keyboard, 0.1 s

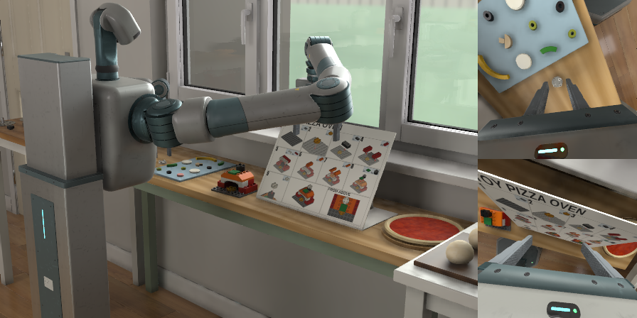R 235 450 1930, 0 100 0, 81 0 -59, 128. L -302 652 2458, 0 100 0, -91 0 -42, 45. Base. Camera 692, 0 26 96, 100 0 0

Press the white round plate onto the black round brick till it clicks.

L> a1 f5
